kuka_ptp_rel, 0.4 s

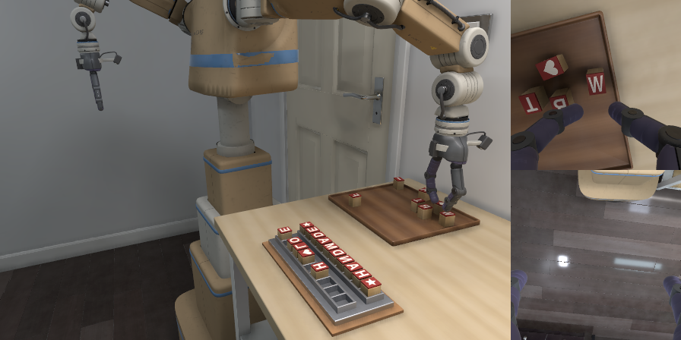R joints 121 9 -122 98 -59 27 88, 387 -129 252, 0 0 -100, 0 100 0, 126, tips 0 -74 146, 0 74 147. L joints 93 102 120 78 58 7 -18, -228 604 64, 0 -1 -100, 29 96 -1, 23, tips 0 20 146, 0 -20 146. Torso joints 578. Base. Camera 411 1083 395, -38 -86 -33, -91 42 -5

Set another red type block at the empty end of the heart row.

R: PTP_REL {A1 -0.03, A2 -0.05, A3 -0.04, A4 -0.12, A5 0.01, A6 0.04, A7 -0.06}
L: PTP_REL {A1 1.33, A2 4.16, A3 0.78, A4 -5.77, A5 -1.17, A6 2.98, A7 4.92}
L: GRIP(23.0)
